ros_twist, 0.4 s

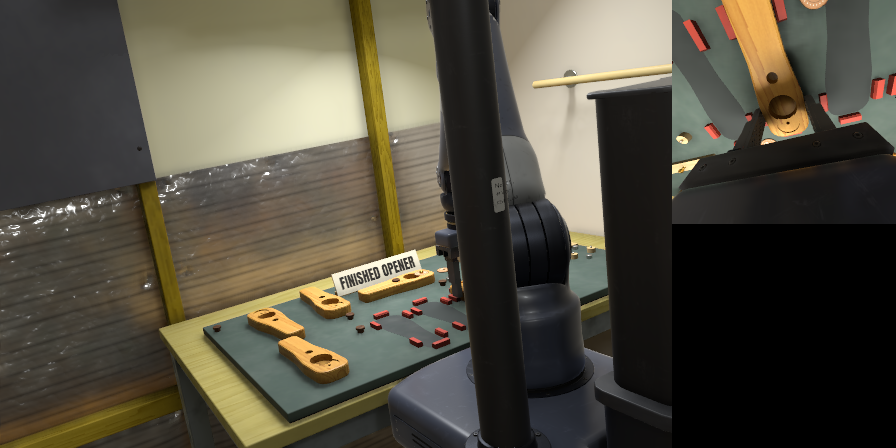R 387 -181 39, 0 0 -100, 2 100 0, 58. Base. Camera -515 540 437, 88 -44 -20, -47 -87 -15

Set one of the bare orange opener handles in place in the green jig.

twist: {linear: {x: 0.000, y: 0.002, z: -0.001}, angular: {x: 0.01, y: 0.00, z: 0.00}}
gripper: {position: 0.073}
cmd_vel: {linear: {x: 0.000, y: 0.000}, angular: {z: 0.000}}
